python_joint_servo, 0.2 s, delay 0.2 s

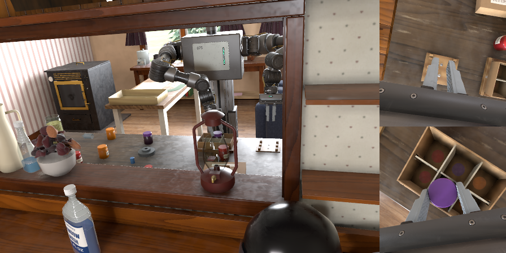R joints 86 -1 -112 104 -57 -31 -31, 462 64 69, 32 27 -91, 65 -76 0, 49. L joints 107 54 -121 122 -57 -23 -32, 526 345 170, 43 -3 -90, -7 -100 0, 16. Torso joints 870. Camera 2031 355 753, -89 -25 -37, -23 97 -10
right.servo_j([1.501, -0.024, -1.950, 1.807, -0.998, -0.535, -0.543])
right.gripper.move(0.049)
left.servo_j([1.874, 0.943, -2.117, 2.124, -0.997, -0.393, -0.550])
left.gripper.move(0.016)
torso.move(0.870)

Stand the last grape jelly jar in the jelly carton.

right.servo_j([1.515, -0.019, -1.938, 1.818, -1.010, -0.519, -0.531])
right.gripper.move(0.064)
